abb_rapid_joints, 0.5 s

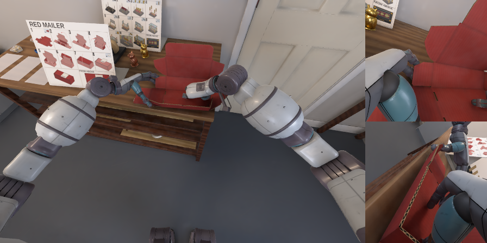R joints 64 37 -45 112 53 -60 -44, 711 -48 801, 48 -2 -87, 8 100 2, 45, tips 17 13 153, 20 103 154, 9 54 86. L joints 50 43 -26 99 83 -45 27, 739 162 809, -8 -81 -58, -100 10 1, 119, tips 20 30 143, 30 -156 135, 6 -132 153. Torso joints 407. Base. Camera 213 2 1345, 54 2 -84, 3 -100 0
T_ROB_R: MoveAbsJ [64.4,36.9,-45.4,111.6,53.3,-60.4,-43.7], vmax, fine, tool0;
T_ROB_R: g_MoveTo 45.2;
T_ROB_R: Set_thumb [17.0,13.0,152.6];
T_ROB_R: Set_index [20.3,102.8,154.4];
T_ROB_R: Set_middle [8.7,54.4,86.4];
T_ROB_L: MoveAbsJ [50.2,43.4,-26.2,98.9,83.3,-44.8,26.7], vmax, fine, tool0;
T_ROB_L: g_MoveTo 119.0;
T_ROB_L: Set_thumb [20.4,30.0,143.1];
T_ROB_L: Set_index [30.0,-156.2,134.6];
T_ROB_L: Set_middle [6.2,-132.3,153.2];
Set_torso [407.2];
Set_base [0.0,0.0,0.0];

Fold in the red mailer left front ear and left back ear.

T_ROB_R: MoveAbsJ [64.0,36.8,-45.6,110.2,54.4,-59.3,-45.1], vmax, fine, tool0;
T_ROB_R: g_MoveTo 45.5;
T_ROB_R: Set_thumb [21.3,12.4,153.6];
T_ROB_R: Set_index [21.3,103.3,154.9];
T_ROB_R: Set_middle [8.7,54.4,85.5];
T_ROB_L: MoveAbsJ [50.7,43.4,-26.3,99.2,82.6,-45.0,27.9], vmax, fine, tool0;
T_ROB_L: Set_thumb [21.2,14.8,148.6];
T_ROB_L: Set_index [29.5,-142.8,140.7];
T_ROB_L: Set_middle [6.0,-125.0,154.5];
Set_base [-0.1,0.1,0.0];
